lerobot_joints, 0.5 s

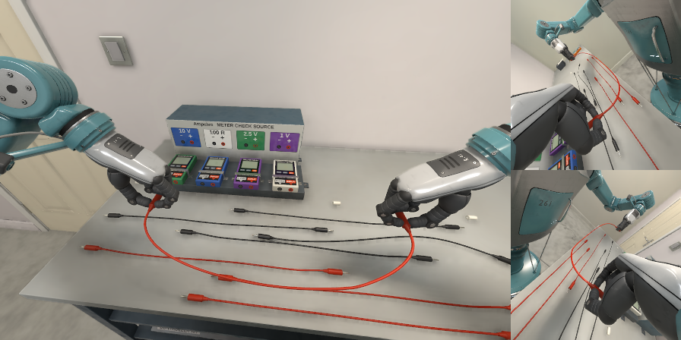R joints 93 64 -59 118 117 -80 -32, 411 -205 158, 1 0 -100, 3 100 0, 0, tips 18 36 105, 19 56 108, 7 45 63. L joints 75 56 -35 118 110 -93 -27, 411 207 157, 1 1 -100, -3 100 1, 0, tips 18 -36 105, 19 -56 108, 7 -45 63. Torso joints 217. Base. Head 6 38. Camera 193 9 424, 79 8 -61, 10 -100 0
{"right_j1.pos": 93.4, "right_j2.pos": 64.4, "right_j3.pos": -59.5, "right_j4.pos": 118.0, "right_j5.pos": 117.4, "right_j6.pos": -80.3, "right_j7.pos": -31.8, "right_grip.pos": 0, "right_thumb_x.pos": 18.1, "right_thumb_y.pos": 36.4, "right_thumb_z.pos": 105.1, "right_index_x.pos": 18.6, "right_index_y.pos": 56.1, "right_index_z.pos": 107.6, "right_middle_x.pos": 6.5, "right_middle_y.pos": 44.6, "right_middle_z.pos": 62.9, "left_j1.pos": 75.0, "left_j2.pos": 56.1, "left_j3.pos": -34.9, "left_j4.pos": 118.3, "left_j5.pos": 109.7, "left_j6.pos": -92.7, "left_j7.pos": -26.6, "left_grip.pos": 0, "left_thumb_x.pos": 17.9, "left_thumb_y.pos": -36.2, "left_thumb_z.pos": 105.3, "left_index_x.pos": 18.6, "left_index_y.pos": -55.5, "left_index_z.pos": 107.8, "left_middle_x.pos": 6.7, "left_middle_y.pos": -44.7, "left_middle_z.pos": 62.8, "t1.pos": 217.3, "forward.pos": 0.0, "left.pos": 0.0, "turn_left.pos": 0.0, "pan.pos": 5.7, "tilt.pos": 37.7}

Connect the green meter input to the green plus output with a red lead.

{"right_j1.pos": 93.6, "right_j2.pos": 63.8, "right_j3.pos": -59.3, "right_j4.pos": 117.6, "right_j5.pos": 118.3, "right_j6.pos": -81.4, "right_j7.pos": -32.9, "right_grip.pos": 1, "right_thumb_x.pos": 19.8, "right_thumb_y.pos": 49.4, "right_thumb_z.pos": 97.9, "right_index_x.pos": 21.5, "right_index_y.pos": 42.5, "right_index_z.pos": 99.3, "right_middle_x.pos": 6.5, "right_middle_y.pos": 44.2, "right_middle_z.pos": 63.2, "left_j1.pos": 75.5, "left_j2.pos": 55.3, "left_j3.pos": -35.0, "left_j4.pos": 117.7, "left_j5.pos": 110.8, "left_j6.pos": -93.8, "left_j7.pos": -27.5, "left_grip.pos": 0, "left_thumb_x.pos": 19.8, "left_thumb_y.pos": -49.4, "left_thumb_z.pos": 98.2, "left_index_x.pos": 21.7, "left_index_y.pos": -42.4, "left_index_z.pos": 99.7, "left_middle_x.pos": 6.7, "left_middle_y.pos": -44.2, "left_middle_z.pos": 63.4, "t1.pos": 217.4, "forward.pos": -0.1, "left.pos": -0.2, "turn_left.pos": 0.0, "pan.pos": 5.7, "tilt.pos": 37.7}
